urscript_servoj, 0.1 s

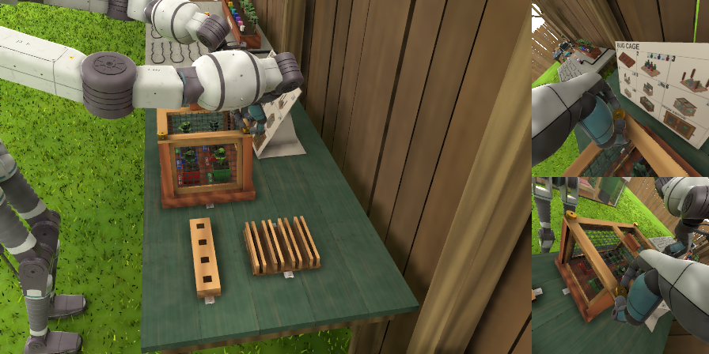R joints 83 25 -75 46 112 -93 -103, 792 -177 249, 1 3 -100, -52 85 2, 12, tips 24 35 133, 26 80 135, 9 54 93. L joints 79 28 -78 83 40 -107 116, 784 174 247, 1 -1 -100, -37 -93 1, 12, tips 24 -35 133, 26 -81 135, 9 -55 92. Torso joints 565. Base. Camera 576 -1374 939, 18 80 -58, 98 -20 3
servoj([1.4420, 0.4410, -1.3148, 0.7993, 1.9589, -1.6297, -1.7952]) # right
rq_move(230) # right
set_thumb([0.024, 0.035, 0.133]) # right
set_index([0.026, 0.080, 0.135]) # right
set_middle([0.009, 0.054, 0.093]) # right
servoj([1.3711, 0.4931, -1.3640, 1.4428, 0.7040, -1.8736, 2.0199]) # left
rq_move(230) # left
set_thumb([0.024, -0.035, 0.133]) # left
set_index([0.026, -0.081, 0.135]) # left
set_middle([0.009, -0.055, 0.092]) # left
set_torso([0.565])
set_base([0.000, 0.000, 0.0000])

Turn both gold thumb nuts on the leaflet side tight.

servoj([1.4471, 0.4226, -1.3202, 0.7697, 1.9522, -1.6551, -1.8197]) # right
rq_move(232) # right
set_thumb([0.023, 0.035, 0.133]) # right
set_index([0.025, 0.080, 0.135]) # right
servoj([1.3714, 0.4795, -1.3650, 1.4270, 0.7016, -1.8963, 2.0354]) # left
rq_move(231) # left
set_thumb([0.024, -0.032, 0.133]) # left
set_index([0.026, -0.076, 0.135]) # left
set_middle([0.009, -0.055, 0.093]) # left
set_base([0.000, 0.000, 0.0002])
